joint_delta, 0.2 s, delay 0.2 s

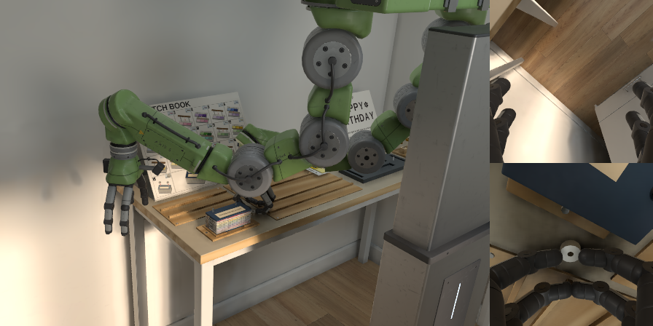R joints -44 17 8 72 123 123 148, 448 72 2, 13 -20 -97, 85 52 0, 14, tips 18 -15 130, 18 15 130, -18 6 130, -18 -7 130. L joints 46 -1 47 71 107 162 17, 381 510 144, 0 0 -100, -72 69 0, 126, tips 18 72 147, 18 -72 147, -18 -71 147, -18 71 147. Torso joints 763. Base. Camera -585 902 711, 73 -56 -39, -59 -81 4

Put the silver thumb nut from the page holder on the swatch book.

R500498504503495509494486t500504499i500494498m500494498r500507498 Lt500500500i500500500m500500500r500500500 B500500500
